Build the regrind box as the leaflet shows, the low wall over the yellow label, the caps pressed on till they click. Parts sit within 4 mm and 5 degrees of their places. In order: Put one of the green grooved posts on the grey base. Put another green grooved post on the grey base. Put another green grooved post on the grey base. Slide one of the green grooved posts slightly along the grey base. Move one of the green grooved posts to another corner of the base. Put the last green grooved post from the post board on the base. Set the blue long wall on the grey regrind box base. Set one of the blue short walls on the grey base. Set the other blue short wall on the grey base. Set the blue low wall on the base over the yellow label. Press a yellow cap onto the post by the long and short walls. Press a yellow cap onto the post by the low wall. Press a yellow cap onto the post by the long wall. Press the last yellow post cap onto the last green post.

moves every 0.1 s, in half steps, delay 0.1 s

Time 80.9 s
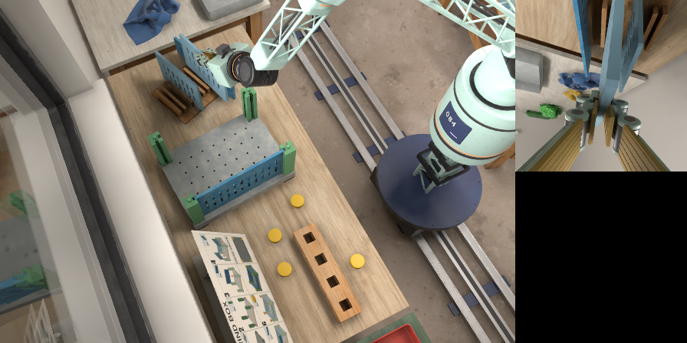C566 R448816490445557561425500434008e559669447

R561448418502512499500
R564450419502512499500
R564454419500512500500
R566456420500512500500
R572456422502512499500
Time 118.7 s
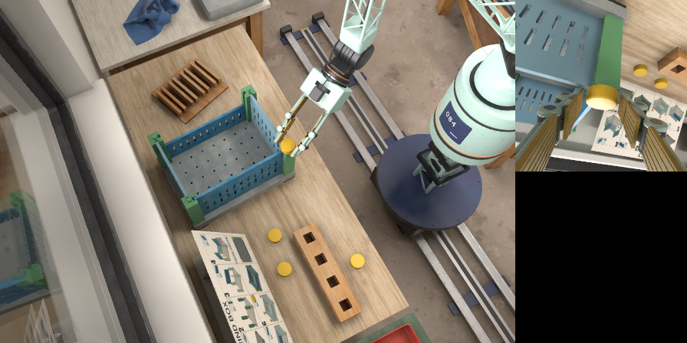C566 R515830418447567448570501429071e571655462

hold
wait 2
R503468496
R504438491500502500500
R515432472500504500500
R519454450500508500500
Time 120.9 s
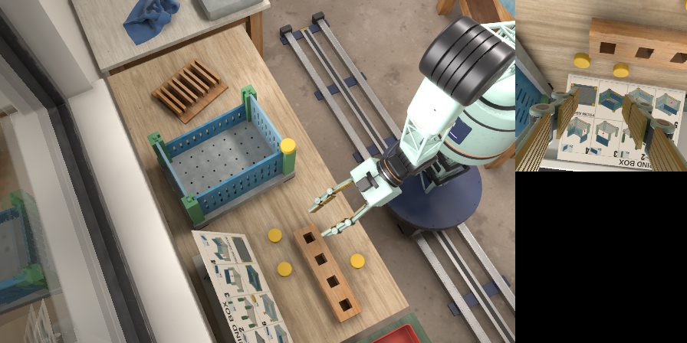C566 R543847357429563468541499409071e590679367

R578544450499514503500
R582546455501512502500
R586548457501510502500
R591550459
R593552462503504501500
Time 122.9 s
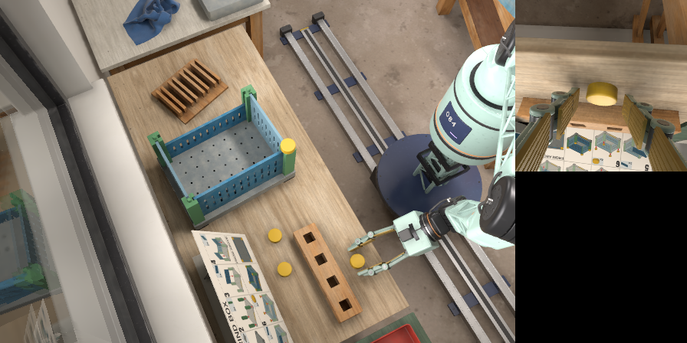C566 R572884338425562476531500405071e619720322

hold
R499500498500500500460
R500500500500500500460
R500500500500500500460
R500500500500500500460
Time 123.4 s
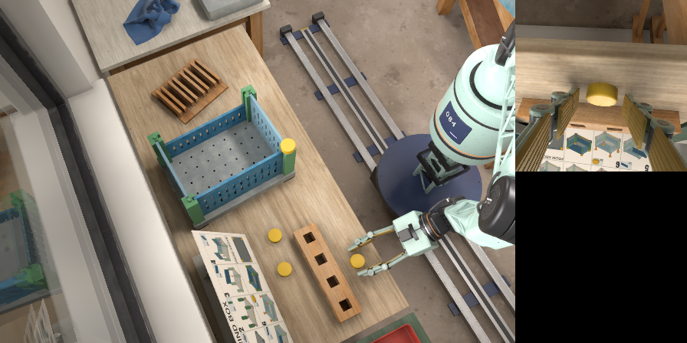C566 R572883338425562475531500405064e618720322

R500500500500500500460
R500500500500500500460
R500500500500500500490
R500500500500500500490
R500500500500500500490
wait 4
R489476506
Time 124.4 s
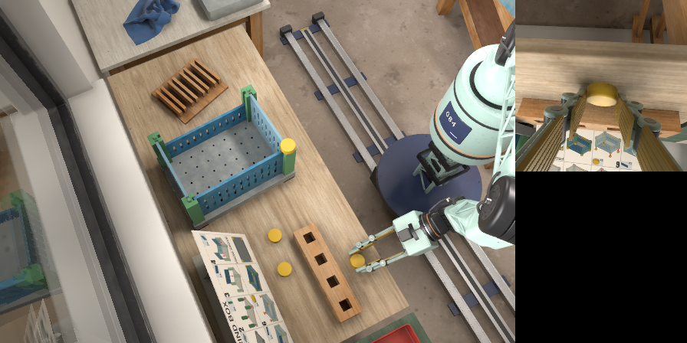C566 R572883338425562475531500405046e618720322

R478450514
R463430528
R448424539499502498500
R436422547500504500500
R436422550500506500500
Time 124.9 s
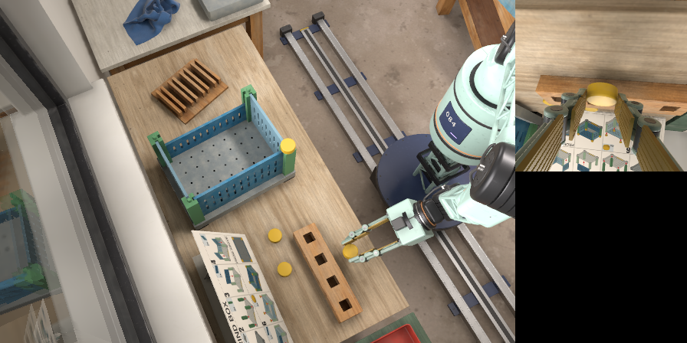C566 R562866346425562476530500405046e608701337

R436424554500506500500
R437426556501508502500
R436428558499508503500
R437430560499508503500
R437432565499508503500
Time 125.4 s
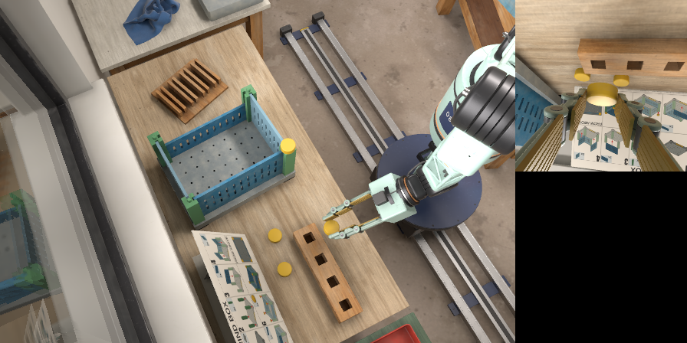C566 R545847360424562481524499403046e596678362

R438432566501508502500
R439436568501510502500
R439440573501510502500
R442442575501510502500
R442446580501510502500
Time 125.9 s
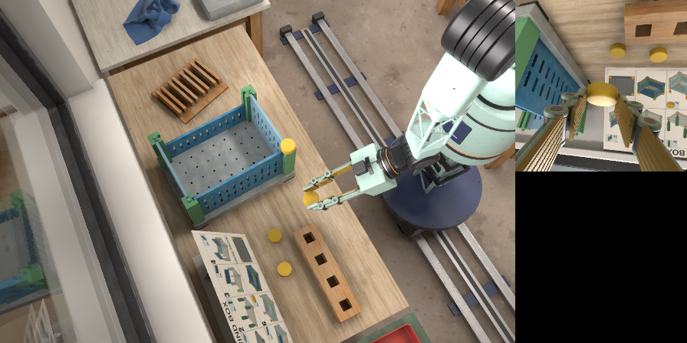C566 R529831379423562486517500401046e592661388

R444448583500510500500
R443452586498508501500
R447458589501508502500
R449464592501508502500
R451472596501510502500
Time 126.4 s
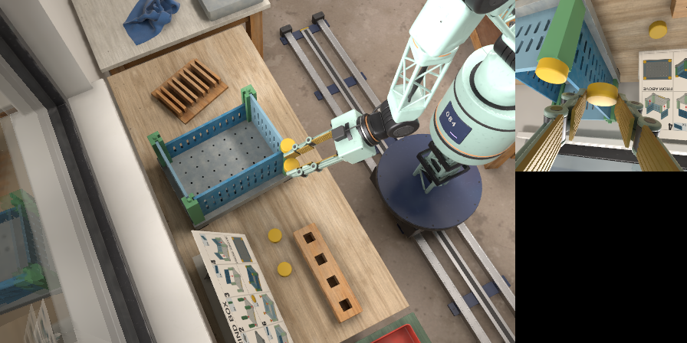C566 R516820399422562491511500401046e590651409

R454476601501510502500
R456482602501508502500
R459488603500508500500
R460496605500508500500
R459500603501508502500
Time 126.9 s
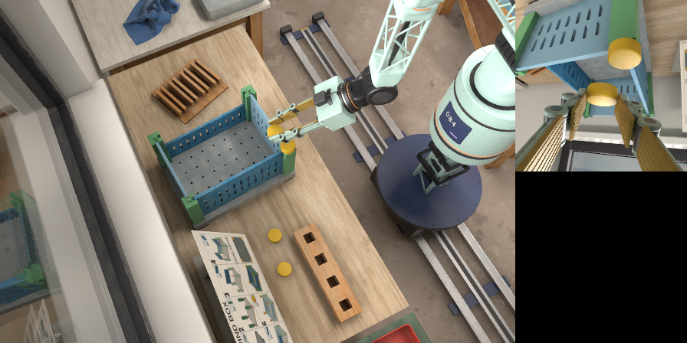C566 R503815428422562496504499400046e585646436

R460504605501508502500
R461508606501508502500
R460512605500508500500
R456516602503508501500
R454516601503508501500
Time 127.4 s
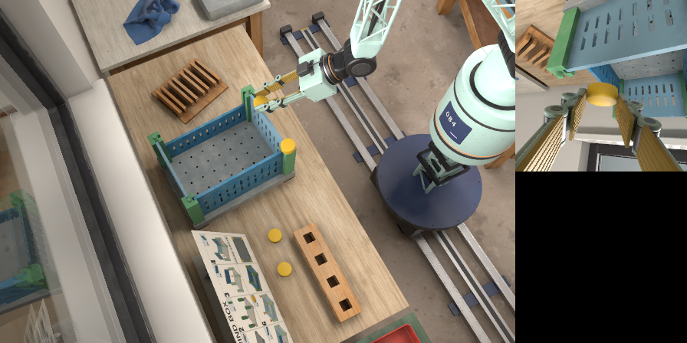C566 R493817453421562500499499400046e579648452

R453516592
R464522569500504500500
R475526543
R487518518
hold
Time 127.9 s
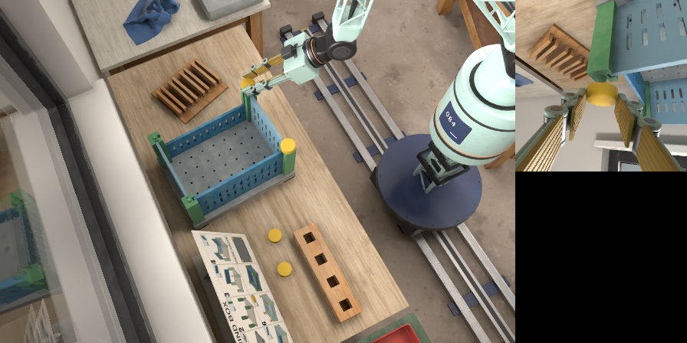C566 R484823471421562503496499400046e571655468

hold
hold
R502506499
R501512497501500497500
R501516497
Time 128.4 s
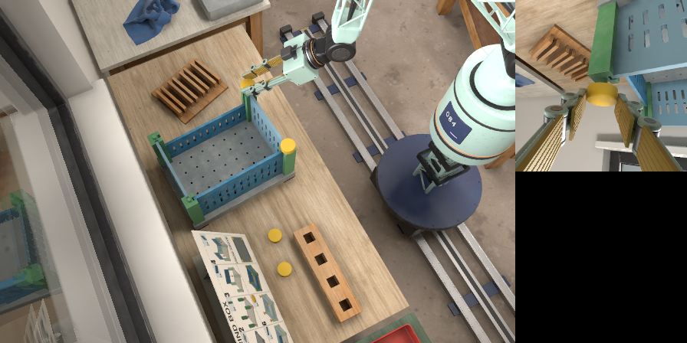C566 R484824471422562503495500400046e571655467

R500516500
R501516502
R500518500
R500516500
R500516500
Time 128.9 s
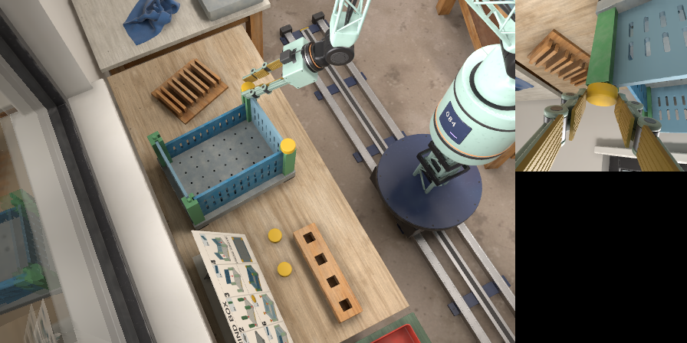C566 R484828471422562504495500400046e568658467

R500520500
R500524500
hold
R499518498
R501506497
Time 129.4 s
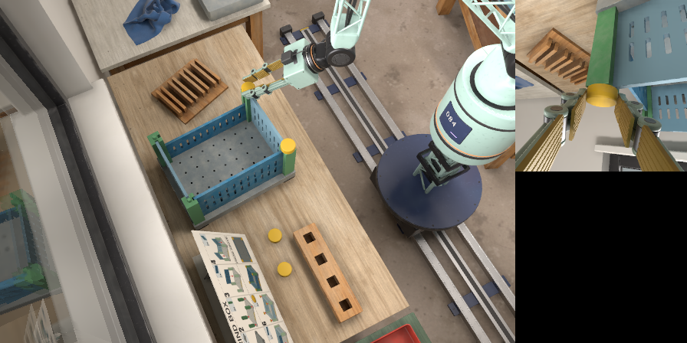C566 R484829471421561503496500400046e566660467

R499494498
R500492500
R500492500
hold
hold
R500500500
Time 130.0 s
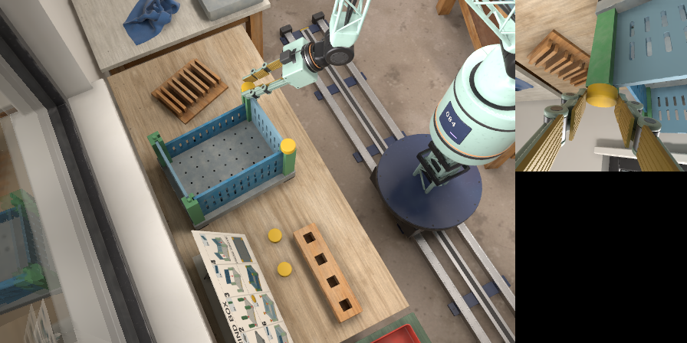C566 R484828471422563504496500400046e568658467

R500504500
hold
hold
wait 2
R500500500500500500524
hold
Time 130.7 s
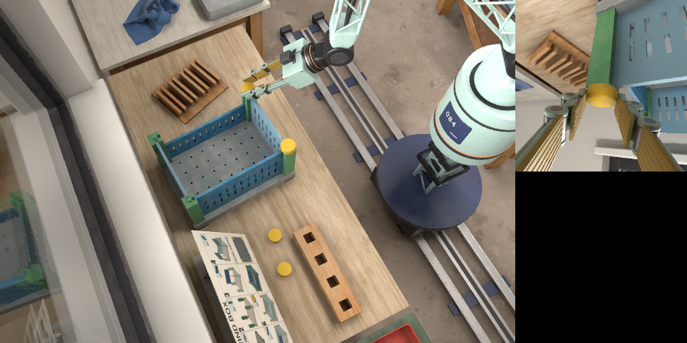C566 R484829471422563504495500400046e567659467

hold
hold
hold
hold
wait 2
R504472495
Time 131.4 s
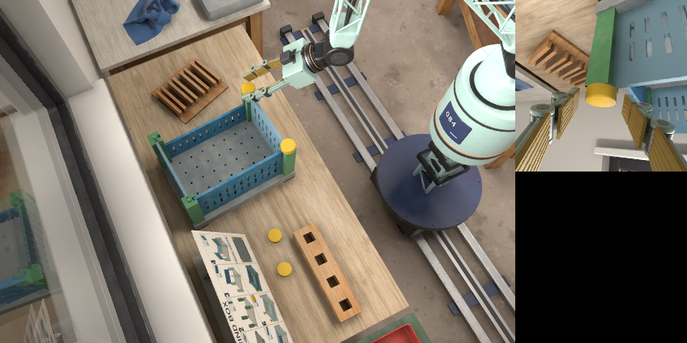C566 R484829471422563504495500400070e567659467

R508442485
R522430457
R531444425
R535462403500500500500
R537472395501498502500
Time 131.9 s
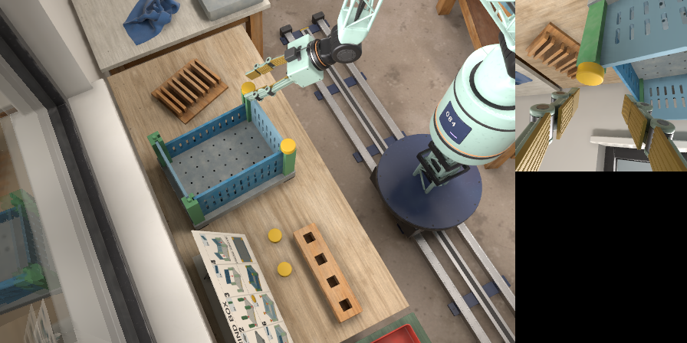C566 R488817462422563503496500400070e579648460

R535488389
R531498387
R528504386498498501500
R525508388498496501500
R522516387
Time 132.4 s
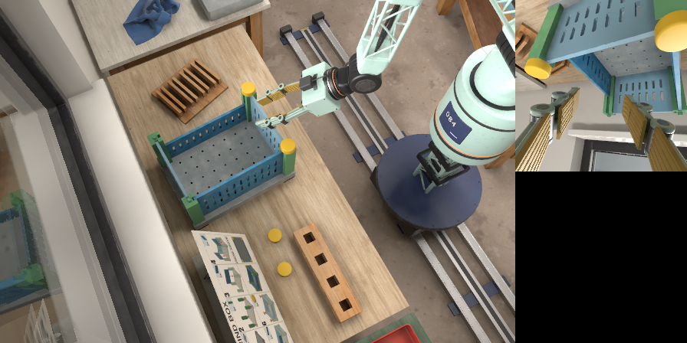C566 R497813434421562503496500400070e586645437

R520522388501498502500
R518530387499498503500
R516536388499496503500
R514542393499496503500
R511550395500498504500
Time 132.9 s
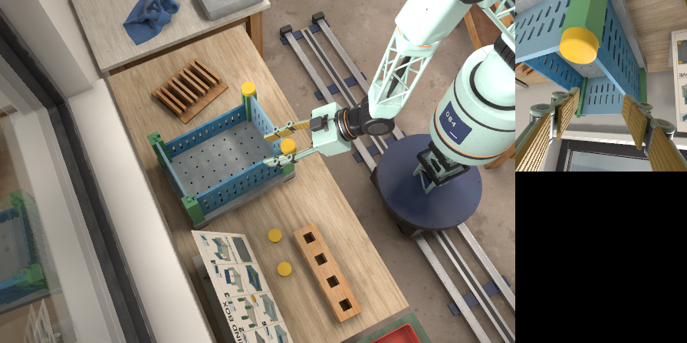C566 R503821402420560502498500400070e586654407

R510558398
R512564403499498503500
R514572411
R515580417499496503500
R517586425
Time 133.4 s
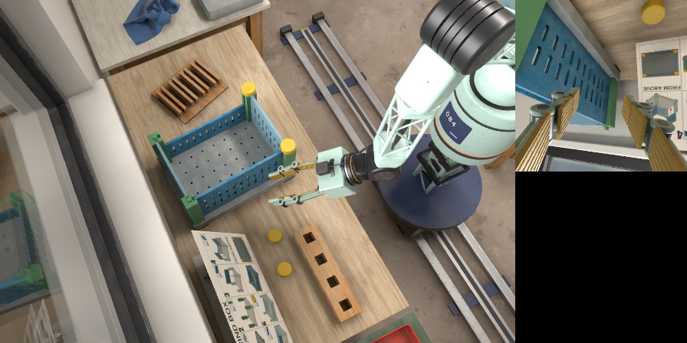C566 R506837377419558502498500400070e584673381

R521590433
R523596441
R521600450
R512592467
R504574482
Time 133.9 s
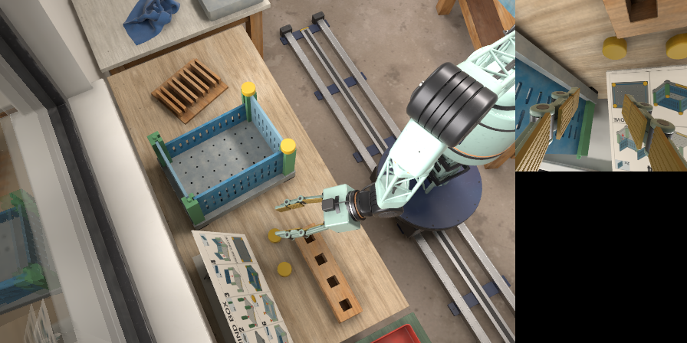C566 R511862361418557501499501400070e581697360

R500544491
hold
hold
hold
R491520500
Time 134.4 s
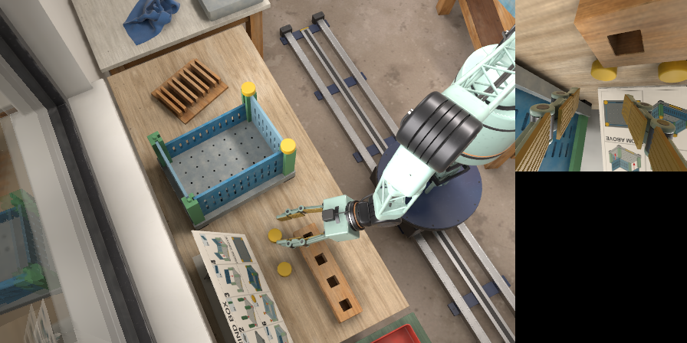C566 R511869359418557501499500400070e579703358

R483540502
R478552500
R480546501
R485540501
R485538501
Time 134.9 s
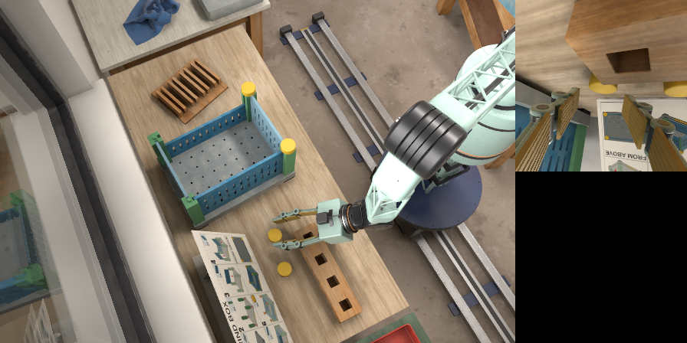C566 R507879360418557501499500400070e573714357

R493522499
R497506499
hold
hold
R500502500499500498460
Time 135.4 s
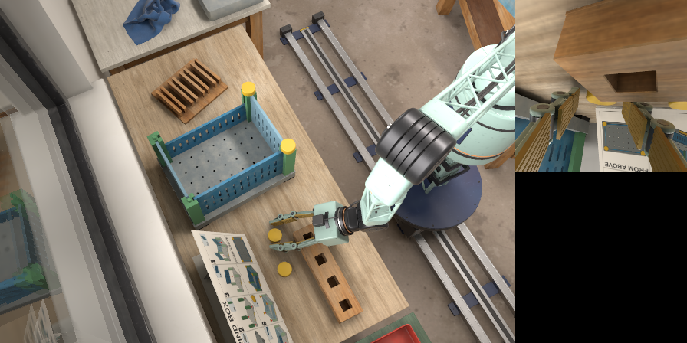C566 R505883360418557500499500400070e572717357

R500500500500500500460
R500500500500500500460
hold
R500500500500500500460
R500500500500500500460
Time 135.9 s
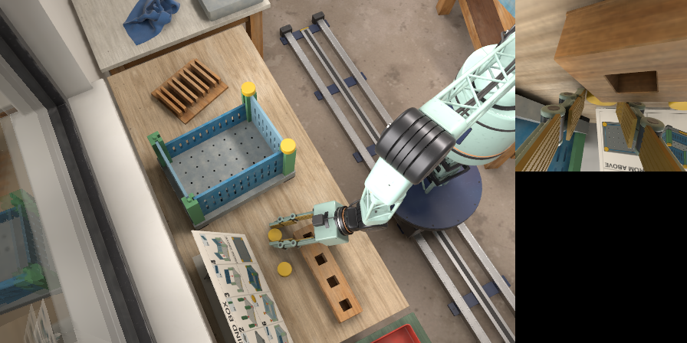C566 R505883360418558500499500400047e572716357

R500500500500500500490
R500500500500500500490
R500500500500500500490
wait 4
R488474499
R472448499
R454424502
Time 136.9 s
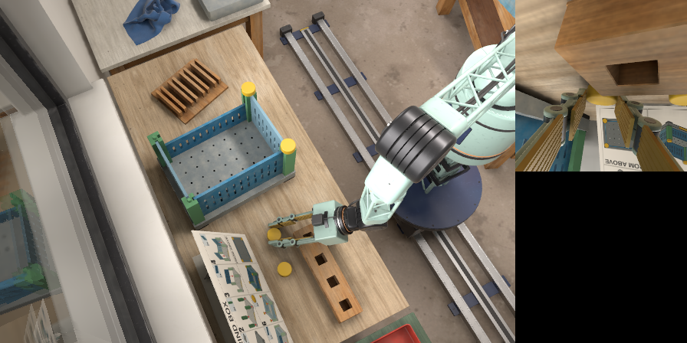C566 R504880360418557500500500400047e572715358

R436414502
R426408505499498498500
R425408508497496499500
R424408510498494501500
R424410510498492501500
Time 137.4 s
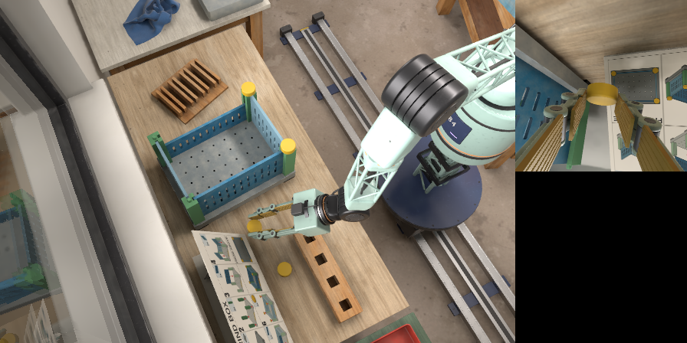C566 R484856361419558499501500400047e572691376

R425408512498492501500
R425410517498494501500
R425412521500494500500
R423414522500494500500
R420420528
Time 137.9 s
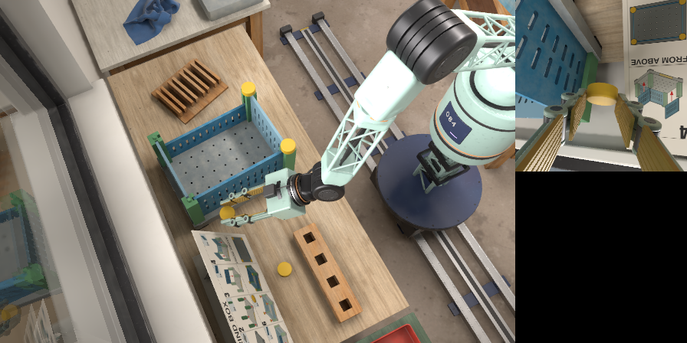C566 R465833365419559495507500400047e573674394

R415426531499496503500
R408444532
R408464530
R427496520
R455520510499498503500
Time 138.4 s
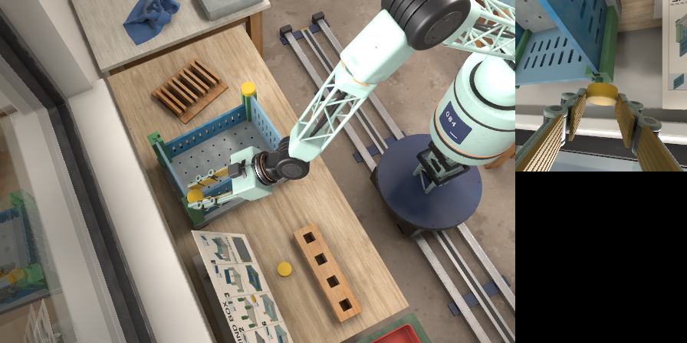C566 R444820372420559493508500400047e570671405

R481522503
R496512500
hold
hold
R500506500
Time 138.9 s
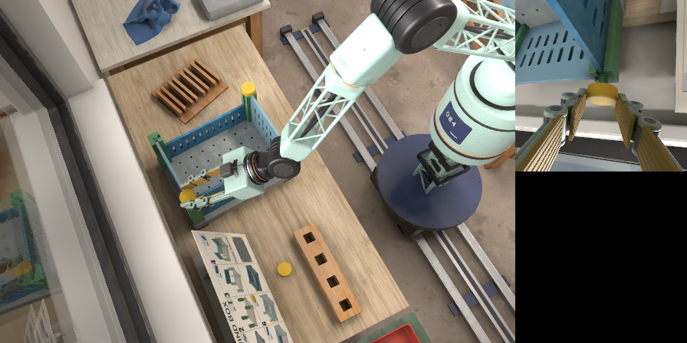C566 R440823373419558493509500400047e566675407

R500512500
R499516498
R501516497
R502516499502500499500
R500518500
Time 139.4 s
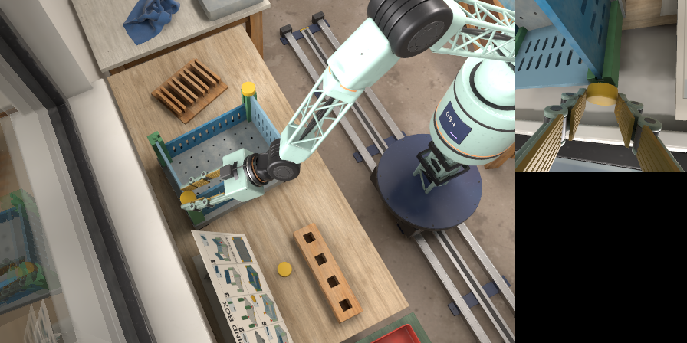C566 R440826373419558493509500400047e565677406

R500518500
R500516500
R500522500499500498500
R500528500
hold
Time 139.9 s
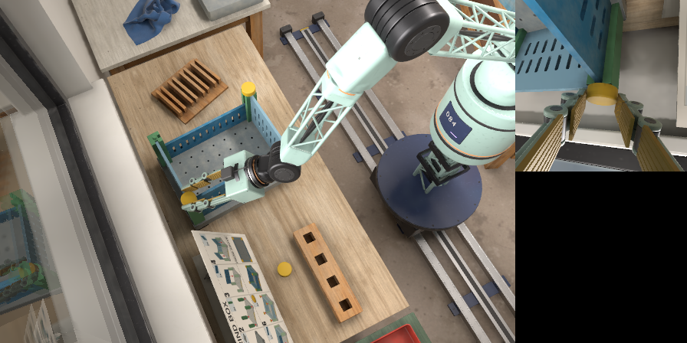C566 R440828373418557493509500400047e563679405

R500524500
R500510500
R500496500
R500494500
hold
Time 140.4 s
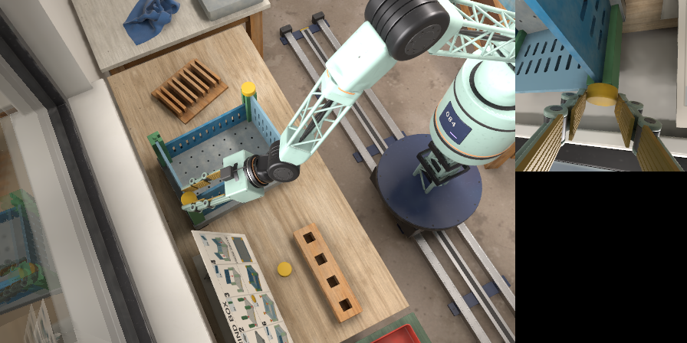C566 R440828373419559493509500400047e564678405

hold
hold
R500496500500500500523
hold
hold
hold
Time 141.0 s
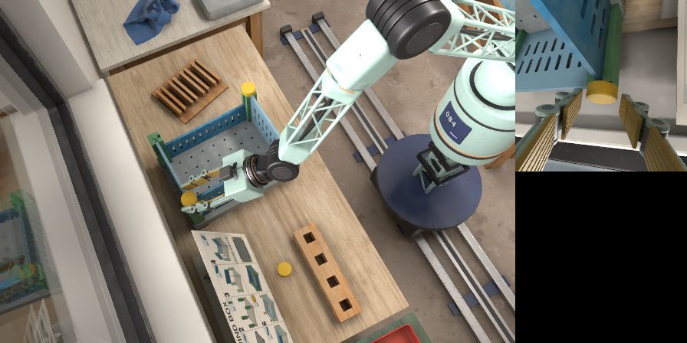C566 R440828373420559493509500400068e564677406

hold
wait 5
R511484499
R525468500
R560468498500498500500
R589488494500496500500
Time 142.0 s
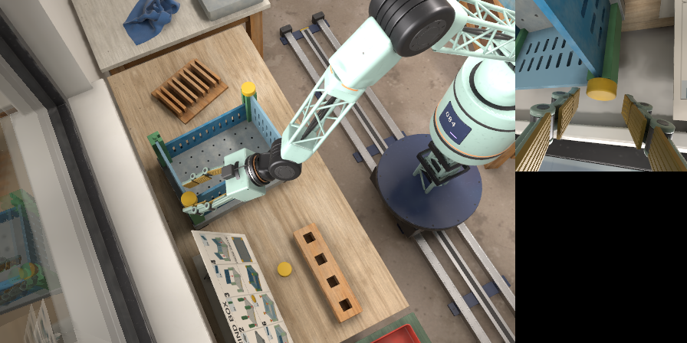C566 R442825373419559493509500400070e566674406

R604512484501492502500
R603528473501490502500
R598544462500490500500
R592552456500490500500
R589558451502488499500
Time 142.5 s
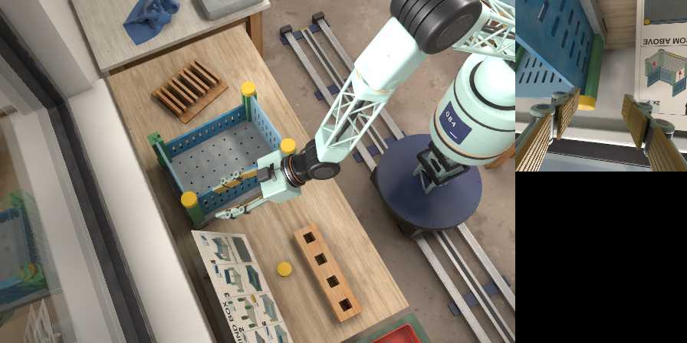C566 R470828367419557486517500401070e574670398

R584562449501486497500
R580564447499486498500
R579566445499486498500
R579568443500486500500
R579568443500488500500
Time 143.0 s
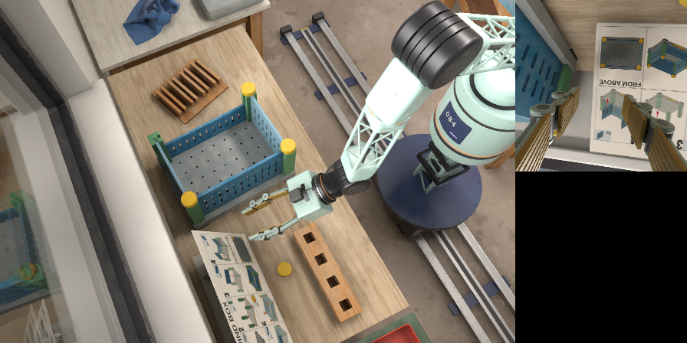C566 R491844353421558477528500404070e575681383

R577568444499488498500
R574566443499488498500
R576564447500490500500
R574566448500492500500
R556558457
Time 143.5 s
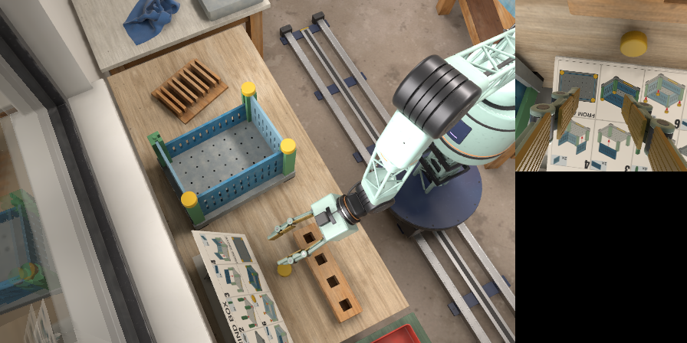C566 R509860340423557471536501407070e577693368

R534548471
R515528485
hold
hold
hold
